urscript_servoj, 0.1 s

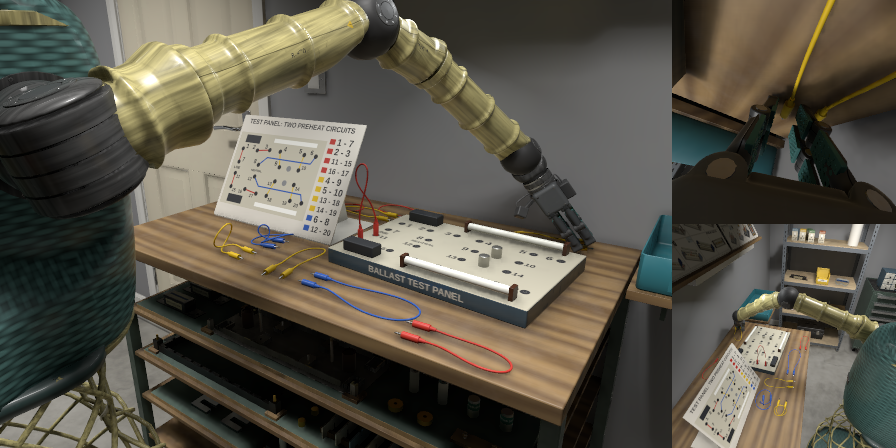R joints 109 -4 -20 61 -25 -32 81, 1023 -444 30, 29 -54 -79, 88 48 0, 26. Torso joints 637. Base. Camera -119 -817 441, 67 67 -33, 70 -71 -2
servoj([1.8973, -0.0667, -0.3490, 1.0568, -0.4329, -0.5662, 1.4120])
rq_move(196)
set_torso([0.637])
set_base([0.000, 0.000, 0.0000])

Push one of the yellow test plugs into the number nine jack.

servoj([1.9017, -0.0687, -0.3491, 1.0623, -0.4322, -0.5654, 1.4121])
rq_move(218)
set_base([0.000, 0.000, 0.0001])
